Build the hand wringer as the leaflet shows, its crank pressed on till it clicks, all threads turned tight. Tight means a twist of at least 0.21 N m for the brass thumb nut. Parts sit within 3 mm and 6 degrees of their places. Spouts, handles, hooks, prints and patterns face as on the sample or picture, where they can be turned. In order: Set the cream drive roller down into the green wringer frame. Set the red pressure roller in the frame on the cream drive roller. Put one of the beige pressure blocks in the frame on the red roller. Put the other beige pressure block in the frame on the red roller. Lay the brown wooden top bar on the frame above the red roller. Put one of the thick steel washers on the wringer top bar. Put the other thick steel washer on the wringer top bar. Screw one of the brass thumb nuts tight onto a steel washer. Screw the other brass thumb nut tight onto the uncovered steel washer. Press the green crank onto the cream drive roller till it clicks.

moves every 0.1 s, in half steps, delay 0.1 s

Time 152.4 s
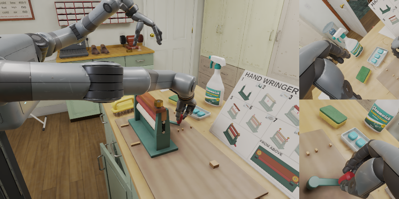C524 R533613446476597506561511578014t517529623i525559625m506560625r486543556e472538361 L497535486502600500401502487096t517510623i529398625m506397625r482397621e402527526

R500500500t500499500i500502500m500502500 L516560470504548491500t500488500i499511500m500512500r501512500
R500498500t500498500i500502500m500502500 L516566465504554491500t500488500i499512500m500512500r501512500
R500488500t500495500i501508500m500508500r500499502 L514568465504556491500t500489500i499512500m500512500r501512500
R498474499t500489500i501513500m500512500r500499505 L516568465505556489500t500498500i500501500m500502500r501506500
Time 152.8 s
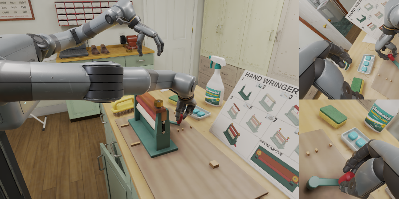C524 R533613446476597506561511578019t517527624i525561625m506563625r486543556e473538361 L501547480508600502402508521065t517494624i527414625m506413625r484413621e400533528

R498448495501502503500t500492500r500498506e504464486 L516570465505554489500t500490500i500505500m500503500r500505500
R498426486501504507500t500497500r500498506 L516570465505554489500t499500500i500503500m500502500r500502500
R494412473500508511500r500499505 L515568467505556489500t500497500i500504500m500505500r500502500
R490408463500512515500 L516568465505556489500t500492499i500505499
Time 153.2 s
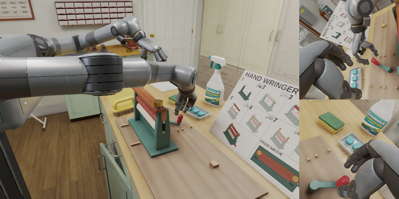C524 R533603444474596506562512577039t517518624i526574625m506574625r487540563e473531357 L504562473517599501420513559050t517486624i526421625m506419625r485421621e401542527

R490402458502514516500r500500502e498446455 L516568465507556490500t502476496i499512498m500506499
R491402456501514518500e493450457 L516570465507556490500t500500499i500501500m500501500
R490404454502516521500r500500501e492456459 L515570467505556489500t500507501i500496501
R488410449501518522500e488458457 L515570467505554489500
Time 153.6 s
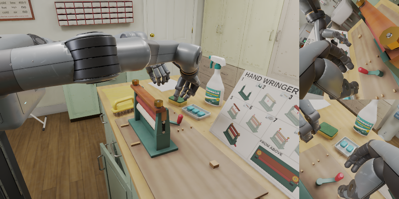C524 R531582436464593510568519571039t517519624i526574625m506575625r487540566e473520347 L508577465524597496453515587030t518473622i526429624m506424624r485421621e407551523

R485420436501522527500e486460452 L517568468507554490500
R483434422500526533500 L517566466507556490500i500499500
R481456406502530538500 L517566466505556489500
R479476396503532541500 L517568466505554489500
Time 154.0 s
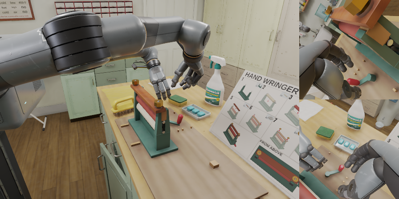C524 R527564423449584518574532559039t517519624i526574625m506575625r487540567e469512336 L512592458528595489493513599045t517484624i526423625m506422625r485422621e417559515

R476494393503534543500 L516562470505550489500
R474508392502534545500e469498429 L513554475506544492500
R474526398501534542500 L510536483505530494500
R476548408501530538500 L504520491502518495500
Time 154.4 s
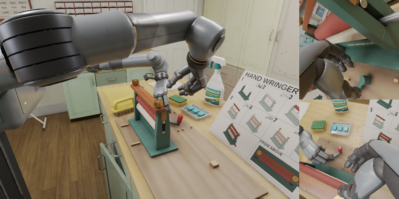C524 R521561401433565535574553542039t517519624i526574625m506575625r487540567e463511319 L516606451529594481531509595045t517484624i526423625m506422625r485422621e427563505

R480574427500522529500 L502510496501508498500
R489592451502516521500 L501504498500504500500
R494604473501510513500
R497604488499504506500e508536501
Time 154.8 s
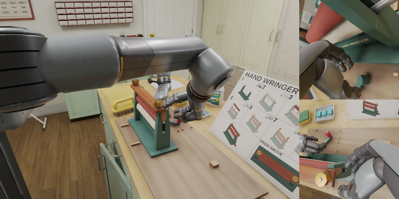C524 R517575386428549549567568529039t517519624i526574625m506575625r487540567e459517309 L516609449530593480539507592045t517484624i526423625m506422625r485422621e430564502

R497596492499502502500e512532508
R499584493499502502500e511532509
R498560495e509524509
R499536497
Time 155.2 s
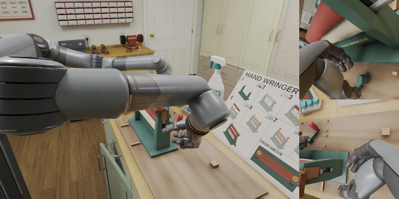C524 R516596384427547550565571528039t517519624i526574625m506575625r487540567e461525310 L516609450530593480539507592045t517484624i526423625m506422625r485422621e430564502

R498516499
hold
hold
L500510500503500499500t500496500i500503500m500503500r500503500
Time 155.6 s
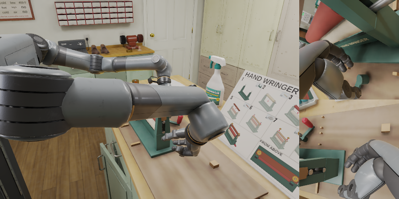C524 R516601383427547550565571527039t517519624i526574625m506575625r487540567e462527311 L516609450530593480539507592045t517484624i526423625m506422625r485422621e430563502

L501522498t500494500i500505500m500505500r500505500
L501530498i499505500m500505500r500505500
L500530500t500495500i499505500m500505500r500505500
R500500500 L500526500503500499500t500496500i499505500m500505500r500505500
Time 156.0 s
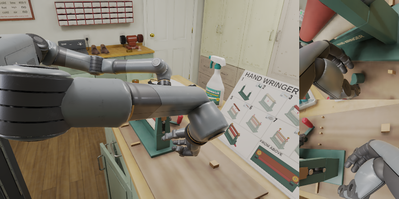C524 R516601383427547550565571527039t517519624i526574625m506575625r487540567e462527311 L516614449530594481539506592035t517479624i526428625m506427625r485426621e430565501

L500520500t500495500i499506500m500505500r500505500
L500510500t500495500i499506500m500505500r500505500
Lt500495500i499506500m500505500r500505500
Lt500495500i499506500m500505500r500505500
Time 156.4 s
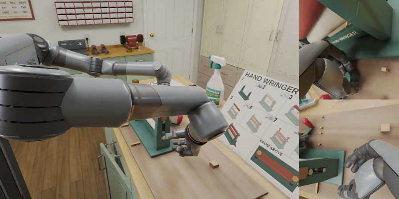C524 R516601383427547550565571527039t517519624i526574625m506575625r487540567e462527311 L517617449530594482539505592023t517473624i525435625m506434625r486433621e430566500

Lt500495500i499506500m500505500r500505500
Lt500499500i500501500m500505500r500505500
Lt500497499i500503499m500501500r501506500
Lt502481494i499511496m500504498r501506500
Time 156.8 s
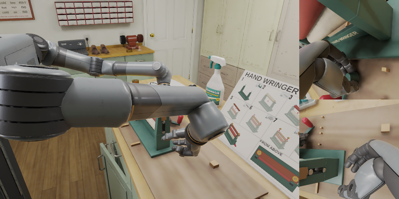C524 R516601383427547550565571527039t517519624i526574625m506575625r487540567e462527311 L517617449530594482539505592018t517472625i525438625m506439625r486439621e430566500

Lt504466486i498519493m500508496
Lt506458479i498525489m500512494
hold
Lt507461481i498526488m500514494r500501500
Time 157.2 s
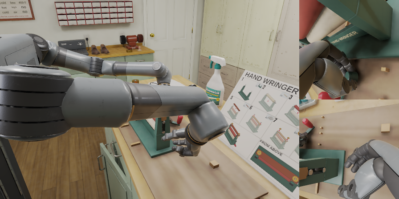C524 R516601383427547550565571527039t517519624i526574625m506575625r487540567e462527311 L517618449530594482539505592013t515467623i525438625m506438625r487444621e430566500

Lt508462481i498527488m500514493
Lt509462481
hold
hold
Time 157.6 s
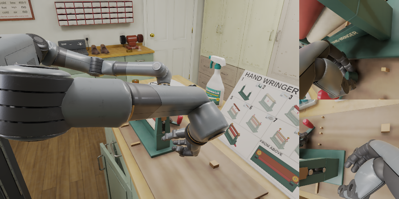C524 R516601383427547550565571527039t517519624i526574625m506575625r487540567e462527311 L517617449530594482539505592013t514467623i525438625m506437625r487445621e430566500

Le497516492
Le495532482
Le494532480
hold
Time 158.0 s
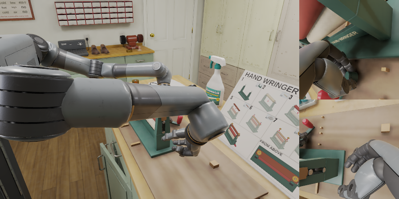C524 R516601383427547550565571527039t517519624i526574625m506575625r487540567e462527311 L517617449530594482539505592013t514467623i525438625m506437625r487445621e429569498

Lt510462481
hold
hold
Rt500505500i500495500m500495500 L500486500
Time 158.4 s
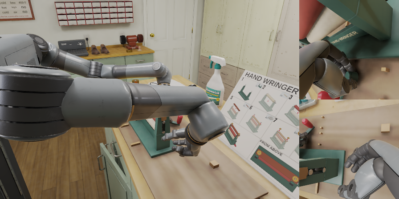C524 R516601383427547550565571527039t517519624i526574625m506575625r487540567e462527311 L517618449530594482539505592013t516468623i525438625m506438625r487445621e429571496

Rm500494500 L500472500497498501500
Rt500505500i500495500m500494500 L500460504490488507500
Rt500504500i500495500m500494500 L501456512483476512500
Rt500504500i500495500m500494500 L503458517477468516500
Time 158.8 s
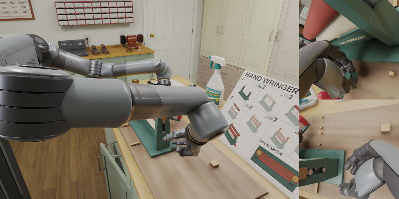C524 R516601383427547550565571527026t517525624i525568625m506568625r487540567e462527311 L517610450527594478530513594013t516468623i525438625m506438625r487445621e428570498

Rt500504500i499495500m500494500 L504466520474464519500
Rt500504500i499495500m500494500 L503470519470462522500
Rt500505500i499495500m500494500 L503470519470460522500
R498500505t500505500i499494500m500494499 L503468519471460520500
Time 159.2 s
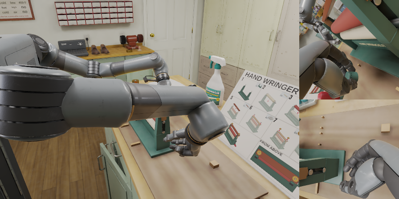C524 R516601383427547550565571527014t517530624i525562625m506560625r487540567e462527311 L517603454520592466499535594013t516468623i525438625m506438625r487445621e423573502

R493500515t500505500i499494500m500494499 L503470519471460520500
R491498520t500505500i499494500m500494500 L503472519471460520500t509462481
R492498523t500505500i499494500m500495500 L500474520473462521500
R491500525t500505500i500495500 L493474521473462521500
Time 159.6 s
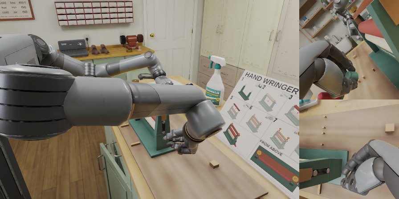C524 R515601386427547550565571527003t517535624i524555625m506553625r487540567e462527311 L518597457519587454470550581013t517468623i525438625m506438624r487445621e418575504

R489500524t500505500 L487476523471460520500
R491500520i500498499 L483480528471460520500
R493500516t501510496i500494497m500495497r500500499 L477484527471462520500
R496500509t503521491i499488495m500490495r500500497 L472486529471462520500
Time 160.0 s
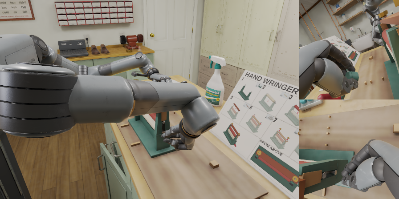C524 R513601391427547550565571527000t517540624i524552625m506551624r487540567e463527312 L515592463521579442441557557013t518468623i525438625m506439624r487445621e407580508

Rt504528486i499485493m500487492 L466488531470460522500
Rt503519492i499489495m500493496r500500497 L464490532472460523500
Rt501510496i499494497m500498499r500500497 L462490531473462521500e420490526
Rt500501499i500498499m500502501r500500497 L462490531471462520500
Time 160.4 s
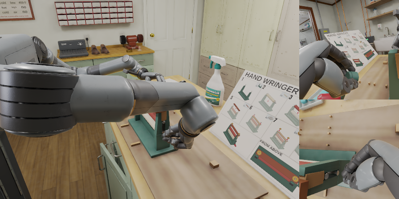C524 R513601392427547550565571527000t517543622i524551624m506548623r487540563e463527313 L508589469528569433419554523013t518468623i525438625m506439624r487445621e390582513

Rt500499500i500499500m500502501r500500497 L462490531470460522500
L462490531472460523500
Rr500501499 L460492526473462521500e430488504
L452498514472464518500e427522476
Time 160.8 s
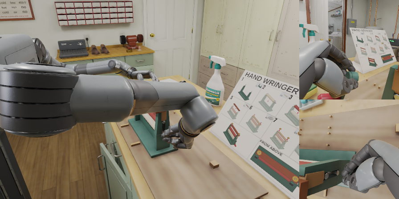C524 R513601392427547550565571527000t517541623i524552625m506550624r487540560e463527313 L500587476538560430410542487013t518468623i525438625m506439624r487445621e373577518

Rr500501501 L444504499474466519500
L438512487477472516500
Rt500502499 L437518480481476513500
L443528476484480510500
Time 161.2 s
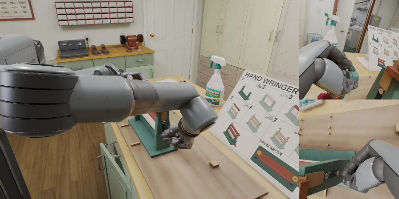C524 R513601392427547550565571527000t517541623i524552625m506550624r487541560e463527313 L488588476547553429412526460013t518468623i525438625m506439624r487445621e357585509

L455532478490484508500
Ri500498499 L477530483493490506500
L494526489
Rm500499500 L502516496
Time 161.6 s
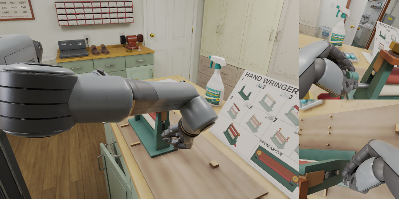C524 R513601392427547550565571527000t517541623i524552625m506550624r487541561e463527313 L480594471552550431416518449013t518468623i525438625m506439624r487445621e346592494

L501508498
hold
hold
hold
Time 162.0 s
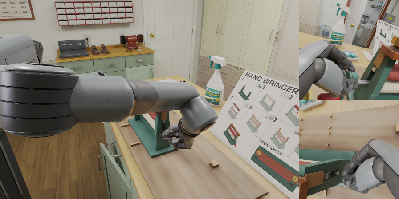C524 R513601392427547550565571527000t517540623i524552625m506549624r487541561e463527313 L480596471552550431415518450013t518468623i525438625m506439624r487445621e346593493

hold
L502504501501504498500
L502510501500508496500
Rt501503500i500497499 L502512501499510493500
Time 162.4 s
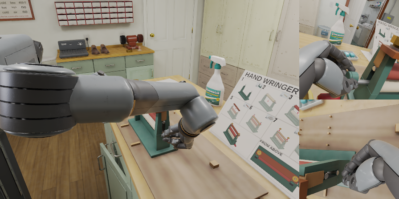C524 R513601392427547550565571527000t517540623i524552625m506549624r487541561e463527313 L480596471551550430415519452013t518468623i525438625m506439624r487445621e346592494

L502514501500510491500
L502512501501510494500t506462481i498528487
L502508501500508496500
L502506501
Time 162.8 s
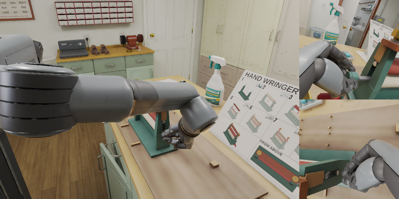C524 R513601392427547550565571527000t517541623i524552625m506549624r487541561e463527313 L481599471548547426412523458013t517468623i525438625m506439624r487445621e346587502

Rt500502499i500498500 L500504500501502498500
hold
hold
R499500502 L500498500497498501500
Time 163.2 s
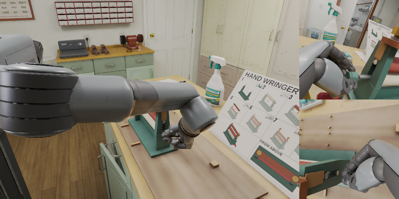C524 R513601392427547550565571527000t517540623i524552625m506549624r487541561e463527313 L481600471547546425412525459013t517468623i525438625m506439624r487445621e347584505

R498500504502502501500i500497499 L501496498495498502500
R495498506 L501496494497498503500
R495498506 L501498492498498504500
R498500505 L502498490
